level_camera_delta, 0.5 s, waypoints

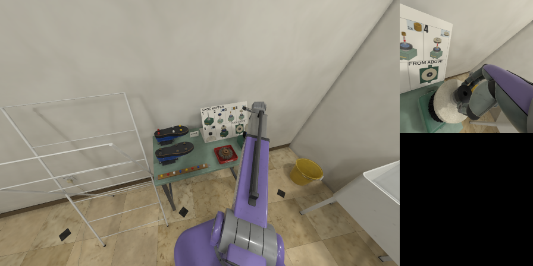R 400 637 746, -2 100 0, 66 1 75, 34, tips 14 21 122, 25 70 123, 6 71 122, -8 28 67, -17 30 59. Base. Camera 881, 0 70 71, 100 0 0

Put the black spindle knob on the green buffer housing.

R500500500499635498485t505521494i497489498m500491497r499501495l500501499 B500500500
